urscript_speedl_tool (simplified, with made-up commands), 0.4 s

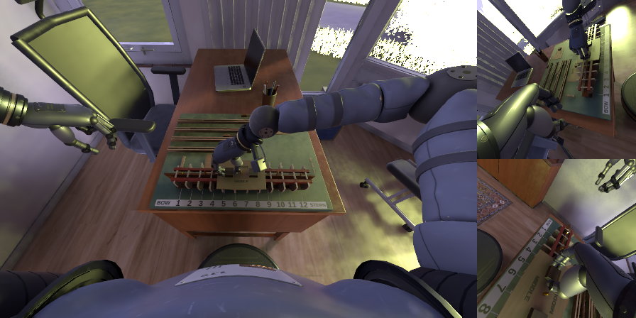R -31 450 267, 6 100 1, -100 6 2, 24, tips 15 26 125, 23 66 126, 6 66 126, -10 43 56, -22 42 51. L -350 316 261, 0 100 0, -77 0 -63, 20, tips 15 -29 125, 24 -64 126, 6 -64 126, -10 -40 66, -22 -39 60. Base. Head 0 54. Camera 568, 0 82 58, 100 0 0

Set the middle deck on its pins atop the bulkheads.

right: speedl(in_tool([-0.001, -0.001, -0.004, 0.00, 0.00, 0.00]), a=5)
right: rq_move(151)
right: set_thumb([0.003, -0.024, 0.001])
right: set_index([0.000, 0.025, -0.002])
right: set_middle([0.000, 0.027, 0.000])
right: set_ring([0.000, -0.002, 0.005])
right: set_little([-0.001, -0.003, 0.003])
left: speedl(in_tool([0.000, 0.000, 0.000, 0.00, 0.00, 0.00]), a=5)
left: rq_move(200)
left: set_thumb([0.000, 0.000, 0.000])
left: set_index([0.000, 0.000, 0.000])
left: set_middle([0.000, 0.000, 0.000])
left: set_ring([0.000, 0.000, 0.000])
left: set_little([0.000, 0.000, 0.000])
set_base([0.000, 0.000, 0.000])
set_head([0.00, 0.00])
